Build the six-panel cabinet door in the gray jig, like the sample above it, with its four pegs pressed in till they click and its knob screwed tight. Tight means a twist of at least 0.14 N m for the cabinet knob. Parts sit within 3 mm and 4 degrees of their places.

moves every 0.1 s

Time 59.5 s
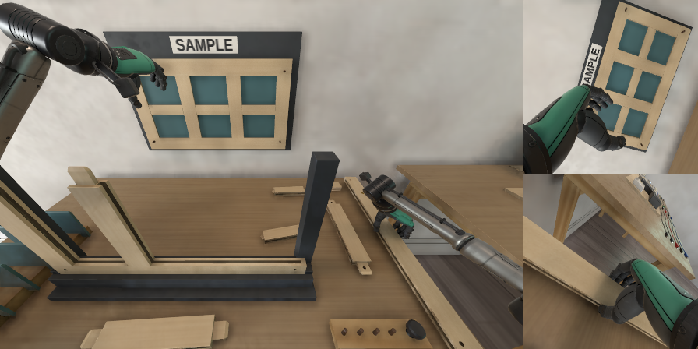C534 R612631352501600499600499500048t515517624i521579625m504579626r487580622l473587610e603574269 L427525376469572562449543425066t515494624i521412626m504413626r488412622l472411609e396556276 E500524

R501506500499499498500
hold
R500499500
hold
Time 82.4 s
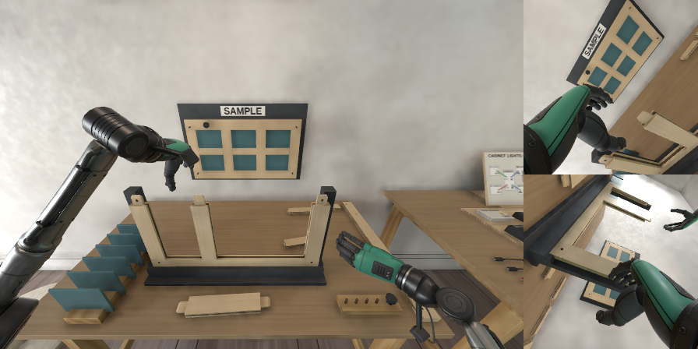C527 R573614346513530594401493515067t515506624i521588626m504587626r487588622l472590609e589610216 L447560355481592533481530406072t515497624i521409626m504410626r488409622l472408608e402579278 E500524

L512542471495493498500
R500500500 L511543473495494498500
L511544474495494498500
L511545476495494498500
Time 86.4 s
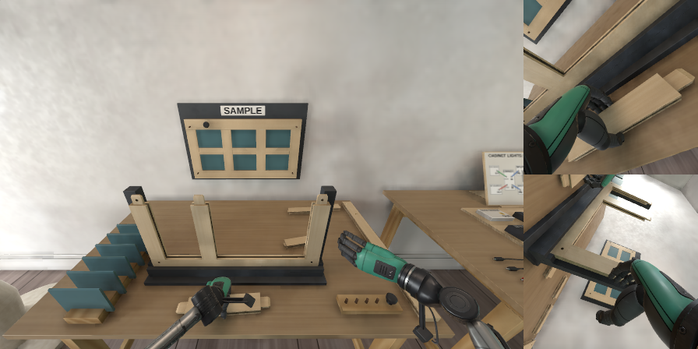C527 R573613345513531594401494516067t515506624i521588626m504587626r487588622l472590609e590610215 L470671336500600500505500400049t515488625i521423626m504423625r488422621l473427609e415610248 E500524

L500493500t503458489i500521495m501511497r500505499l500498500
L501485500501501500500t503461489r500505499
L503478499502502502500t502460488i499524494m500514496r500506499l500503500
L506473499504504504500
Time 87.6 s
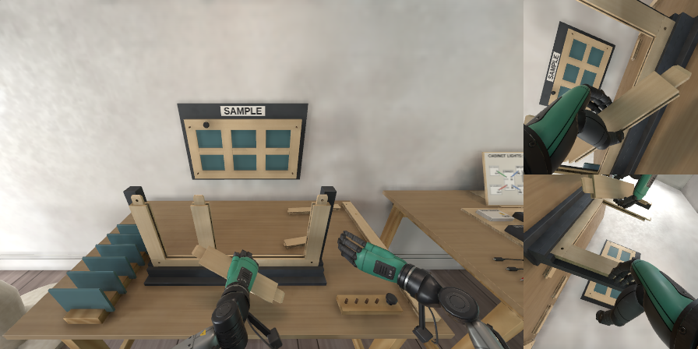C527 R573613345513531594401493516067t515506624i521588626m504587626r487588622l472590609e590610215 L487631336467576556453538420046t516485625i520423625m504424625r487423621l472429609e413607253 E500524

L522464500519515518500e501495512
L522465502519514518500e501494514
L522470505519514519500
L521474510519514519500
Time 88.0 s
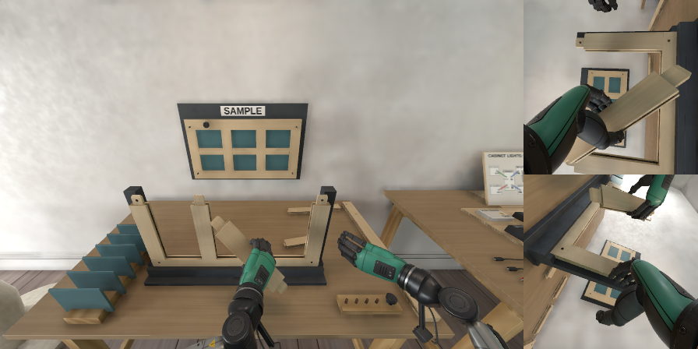C527 R573613345513531594401493516067t515506624i521588626m504587626r487588622l472590609e590610215 L496616339464546581427541445046t517485625i520423625m504424625r487423621l472429609e414604259 E500524

L517478517518515519500t500461488
L510482523516516520500
L503485530513517520500
L498487533511518520500
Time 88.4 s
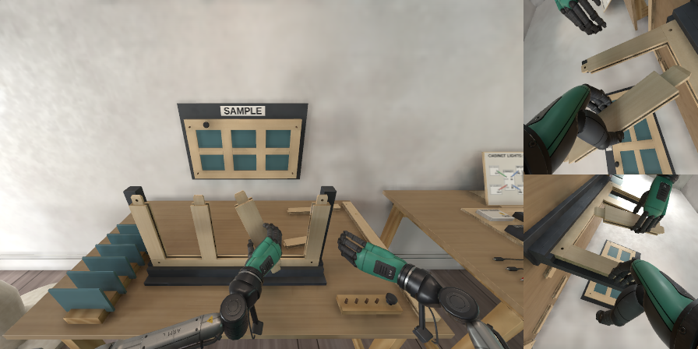C527 R573613345513531594401493516067t515506624i521588626m504587626r487588622l472590609e590610215 L501607350477516596407525474046t516485624i520423625m504424625r487423621l472429609e410598267 E500524

L495488533509518519500e480470517
L495491530508517517500e484471515
L496499525506513513500
L496507518504509509500
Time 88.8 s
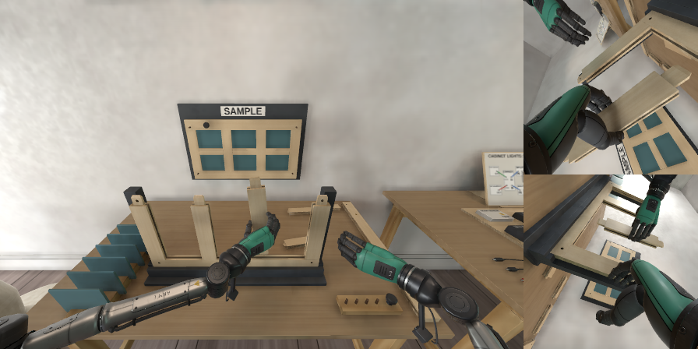C527 R573614345513531594401494516067t515506624i521588626m504587626r487588622l472590609e590610215 L500605362497501600400503497046t516485624i520423625m504424625r487423621l472429609e405587273 E500524

L497511509502505505500t499461488i500524494
L498509503
L500506500
L500502500
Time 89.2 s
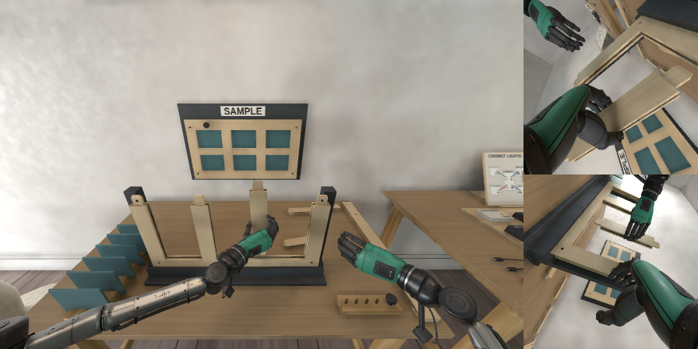C527 R573614345513531594401494516067t515506624i521588626m504587626r487588622l472590609e590610215 L500608364500500600400500500046t516485624i520424625m504424625r487423621l472429609e405588272 E500524

hold
hold
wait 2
L501502500500501501500
L502505500500501502500
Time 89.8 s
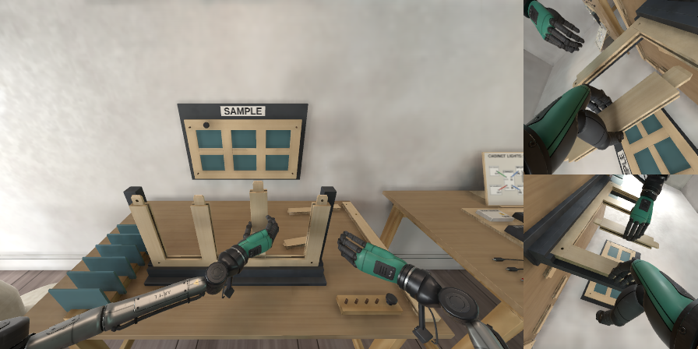C527 R573614345513531594401494516067t515506624i521588626m504587626r487588622l472590609e590610215 L500609364501500600400499501046t516485624i520424625m504424625r487423621l472429609e405588272 E500524

L502506499501500502500
L502505499501500502500
L501503499
hold
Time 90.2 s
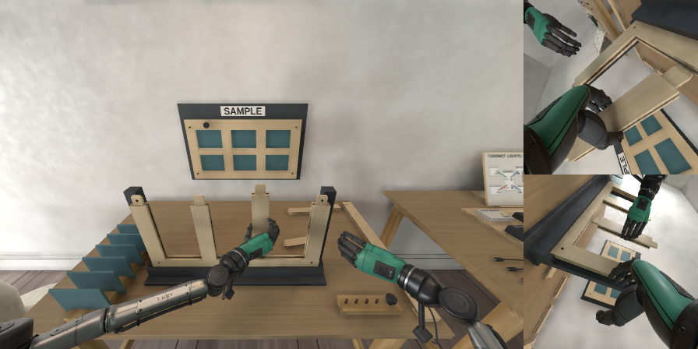C527 R573614345513531594401494516067t515506624i521588626m504587626r487588622l472590609e590610215 L501611364501499600400497501046t516485624i520424625m504424625r487423621l472429609e406589272 E500524

L500500500
hold
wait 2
L500501499501500501500t499461487r501505500
L501502499
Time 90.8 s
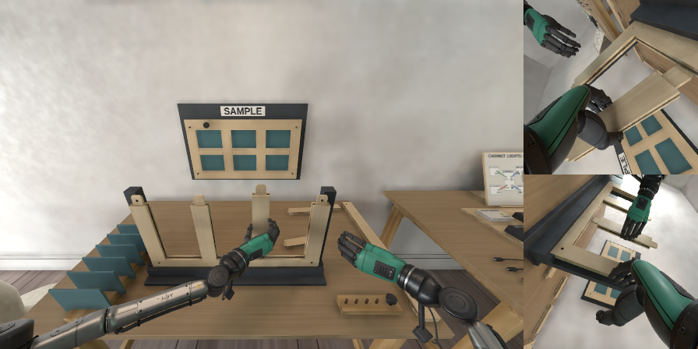C527 R573614345513531594401494516067t515506624i521588626m504587626r487588622l472590609e590610215 L501612364501498600400496501046t515485624i521424625m504424625r488422621l472428609e406589272 E500524

L501504500
L500505500r501506499l500502500
L499505500
L500505500
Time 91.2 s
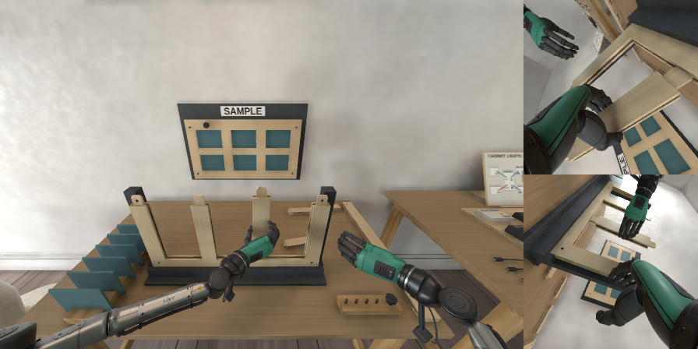C527 R573614345513531594401494516067t515506624i521588626m504587626r487588622l472590609e590610215 L501614364501498600400496501046t515485624i521424625m504424625r488422621l472428609e407591272 E500524

L500505499
L500505499
L500505500
L500505500
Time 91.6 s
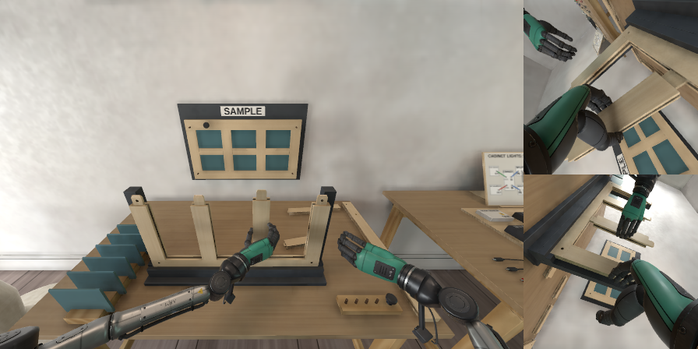C527 R573614345513531594401494516067t515506624i521588626m504587626r487588622l472590609e590610215 L501617364501498600400496501046t515485624i521424625m504424625r488422621l472429609e408592271 E500524

L500505500
L499506499
L499506499
L499505500
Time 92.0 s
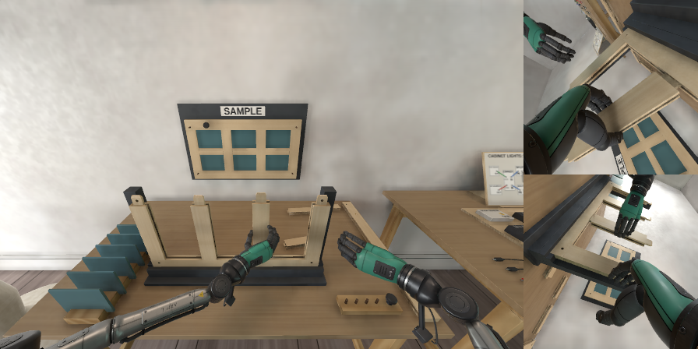C527 R573614345513531594401493516067t515506624i521588626m504587626r487588622l472590609e590610215 L501619363501498600400497501046t515485624i520424625m504424625r488422621l472429609e408593270 E500524

L500505500
L500506500
L499505500
L499503500
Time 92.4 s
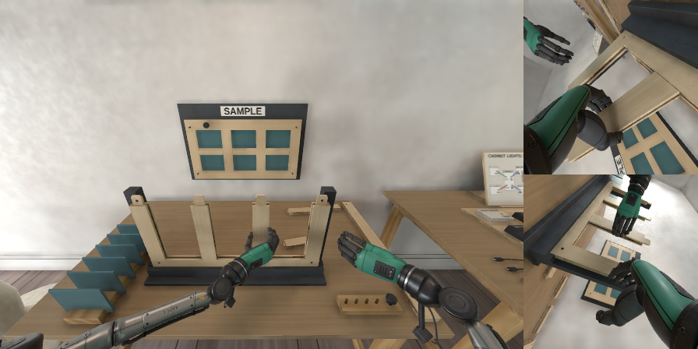C527 R573614345513531594401493516067t515506624i521588626m504587626r487588622l472590609e590610215 L501621364501498600400497501046t515485624i520424625m504424625r488423621l472429609e409594270 E500524

L499502500
hold
L500501499
Lt501461488m501513497r500506499
hold
Lt501462490i500522495m501512497
Lt500481497i500511499m500506499r500502500l500501500
L500501500t499500500i500500501m499500500r501500500l500499500
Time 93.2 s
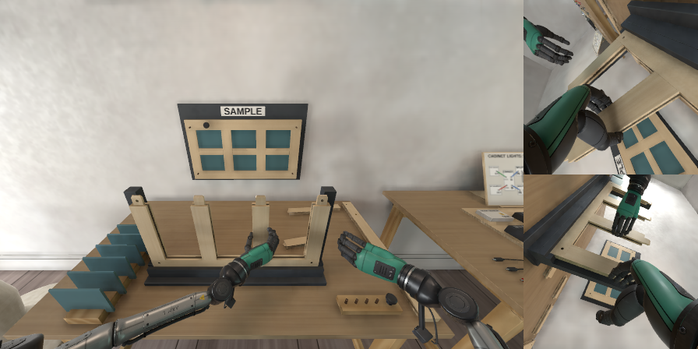C527 R573613345513531594401494516067t515506624i521588626m504587626r487588622l472590609e590610216 L501621364501498600400497501047t515486624i520424625m504424625r488423621l472429609e409594270 E500524

Lt500501500i500499500m500499500r500499500
Lt500501500i500499500m500498500r500498500l500497500
Lt500501499i500498499m501498499r500497500l500497500
Lt500502500i500497500m500497500r500496500l500496500
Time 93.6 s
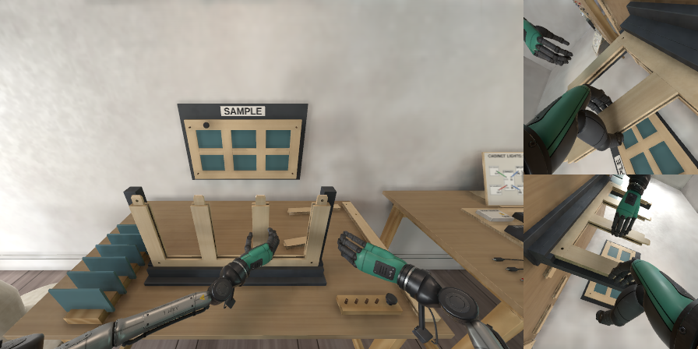C527 R573614345513531594401493516067t515506624i521588626m504587626r487588622l472590609e590610215 L501622364501498600400496501052t515488624i520421626m503421626r488420622l472427609e409594270 E500524

Lt501508500i500491500m500492500r500491500l500487500
Lt501507500m500492500l500485499
Lt500504500i501495500r500496500
Lt500500501
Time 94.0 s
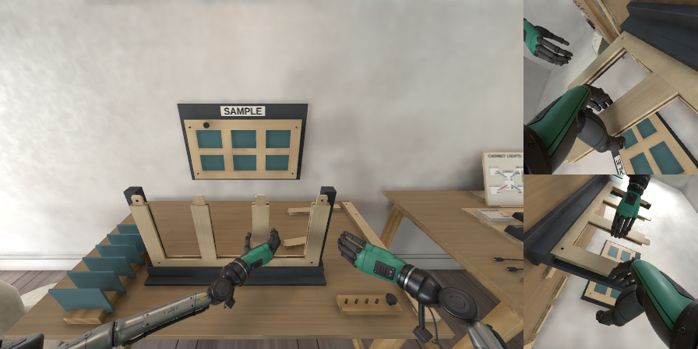C527 R573613345513531594401493516067t515506624i521588626m504587626r487588622l472590609e590610215 L501622364501498600400496501067t515495624i520413626m503413625r488412622l472412609e409594270 E500524

L500500495
L500500488t500499500
L500499480e490498495
L500497473
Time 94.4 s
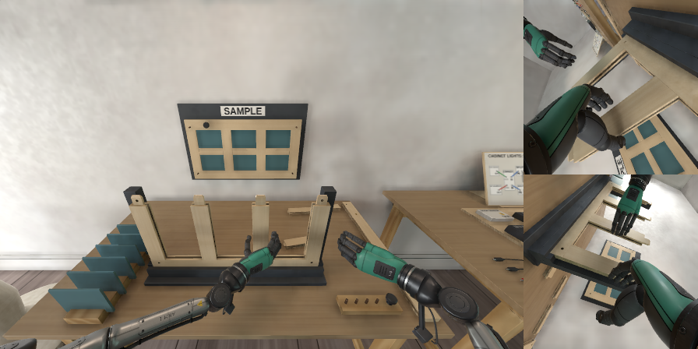C527 R573613345513531594401493516067t515506624i521588626m504587626r487588622l472590609e590610215 L501622358501498600400496501066t515494624i521413626m503413625r488412622l472411609e407594268 E500524

L500493466
L500489459
L500489464
L500492475
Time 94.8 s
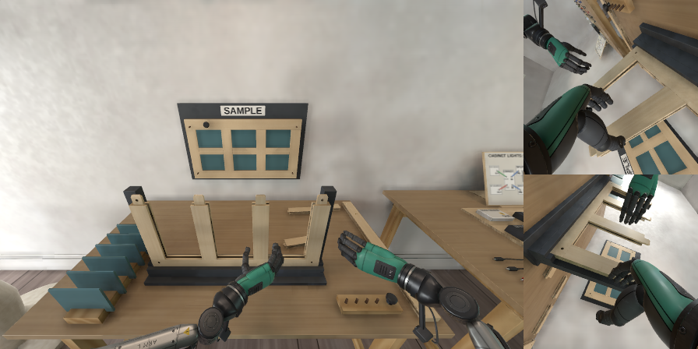C527 R573613345513531594401494516067t515506624i521588626m504587626r487588622l472590609e590610216 L501617343501498600400496501066t515494624i521413626m503413625r488412622l472411609e401593263 E500524

L500495487
hold
hold
hold
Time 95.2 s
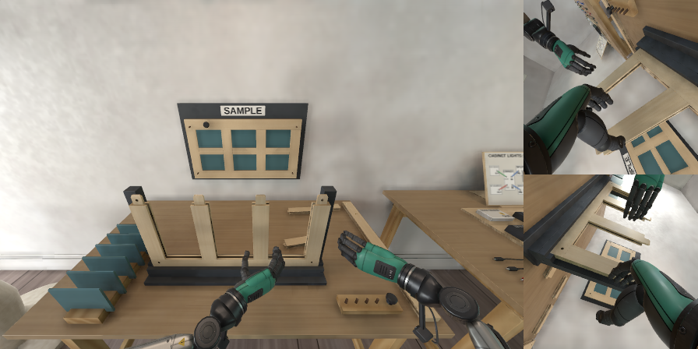C527 R573613345513531594401494516067t515506624i521588626m504587626r487588622l472590609e590610215 L501616339501498600400496501066t515494624i521413626m503413625r488412622l472411609e400593261 E500524

hold
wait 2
L500501500
hold
hold
